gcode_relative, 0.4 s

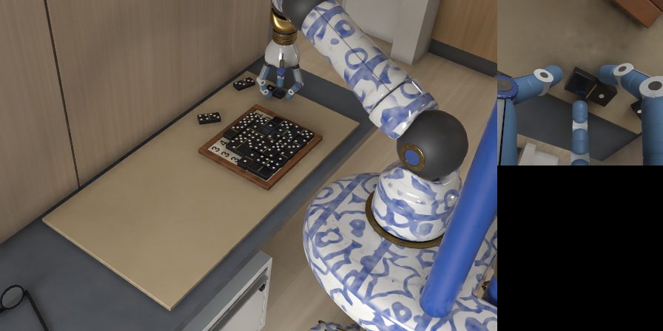R 551 -317 29, 0 -1 -100, 100 3 0, 41, tips 0 -28 147, 25 14 147, -25 14 147. Base. Camera -147 835 995, 41 -61 -68, -80 -60 5

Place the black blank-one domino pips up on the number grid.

G91 G1 X0.4 Y0.3 Z-0.3 A0.0 B0.0 C0.0 S31.9
M100 (thumb) 0.0 6.0 0.0
M100 (index) -4.1 -2.0 0.1
M100 (middle) 5.0 -3.1 0.0
